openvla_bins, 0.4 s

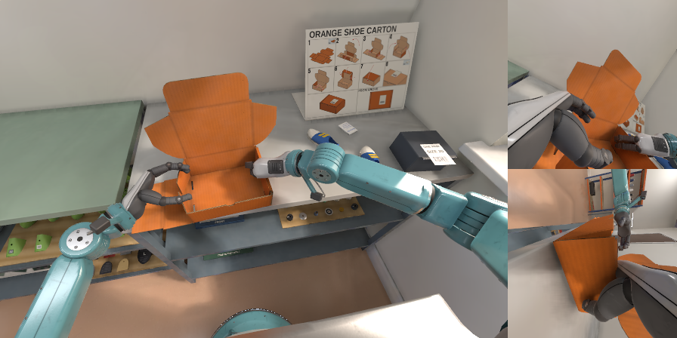R 20 -5 628, -18 -9 98, -98 8 -17, 5, tips 15 39 123, 20 58 124, 4 60 125. L -169 32 514, 95 -9 30, 23 85 -48, 63, tips 15 -7 124, 21 -85 125, 4 -86 125. Base. Head -10 52. Camera 1330, 0 -62 -79

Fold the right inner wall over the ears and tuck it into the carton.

128 131 131 128 128 128 0 128 126 129 128 129 129 128 128 128 128 128 128 128 128 128 167 128 128 128 128 128 128 128 128 128 128 128 128 128 128
